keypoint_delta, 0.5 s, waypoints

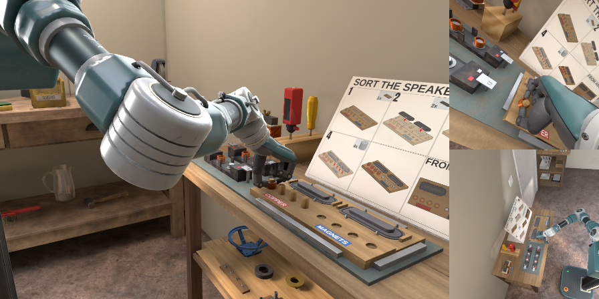R 112 308 731, 1 100 1, 88 -1 48, 10, tips 17 29 106, 18 63 108, 7 45 63, -10 43 56, -22 42 51. Base. Camera 334, 0 28 96, 100 0 0

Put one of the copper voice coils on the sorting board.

R500500500496499498505499502t499496500i500503500m500500500r500499501l500500500 B500500500
